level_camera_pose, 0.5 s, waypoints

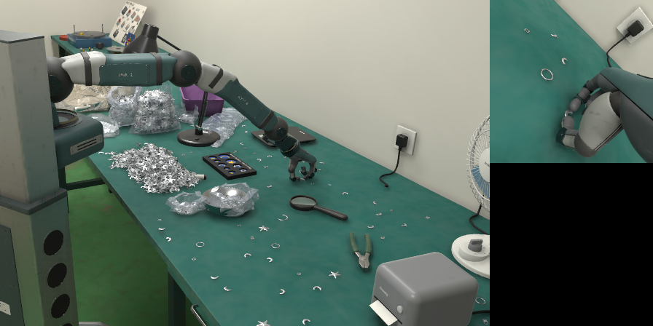R 225 719 1577, 3 100 2, 92 -4 40, 5, tips 18 32 106, 18 60 108, 7 44 66. Base. Camera 715, 2 39 92, 100 -5 0
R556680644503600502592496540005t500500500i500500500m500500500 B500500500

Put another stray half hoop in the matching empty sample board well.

R556678644503600502592496540000t500502499i501496498m500500499
